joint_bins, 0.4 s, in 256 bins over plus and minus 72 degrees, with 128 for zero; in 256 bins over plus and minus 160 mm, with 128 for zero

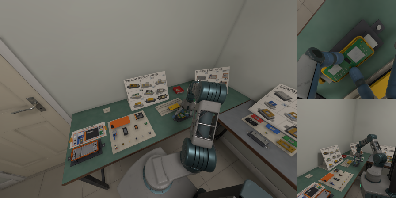R joints 116 -61 33 97 0 50 -39, 227 -488 872, 0 0 -100, 96 -26 0, 22, tips 0 -20 157, 122 0 140, 0 21 157, -123 0 139. Torso joints 579. Base. Camera 4 110 1556, 56 -47 -68, -64 -77 0

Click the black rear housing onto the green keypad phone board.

122 131 125 122 128 136 130 87 128 116 128 128 128 128 128 139 128 128 128 128 128 128 128 128
